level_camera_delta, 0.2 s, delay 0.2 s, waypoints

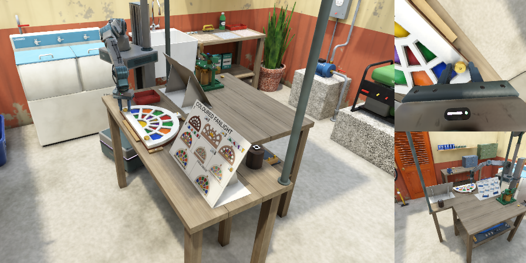R -403 816 1545, -1 100 0, -99 -1 15, 40. Base. Camera 870, 1 53 85, 100 -3 0

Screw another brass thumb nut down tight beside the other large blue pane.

R501501500500387500499 B500500500
